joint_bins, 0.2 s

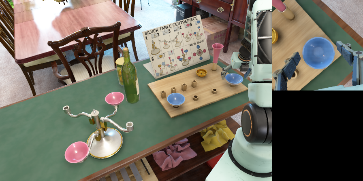R joints 53 40 -14 108 50 16 -57, 303 -510 75, 23 -30 -93, -78 -62 1, 106. Torso joints 429. Base. Camera -11 477 819, 57 -50 -65, -72 -69 -10

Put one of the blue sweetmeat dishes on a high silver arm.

133 132 134 127 131 123 123 195 128 128 128 128
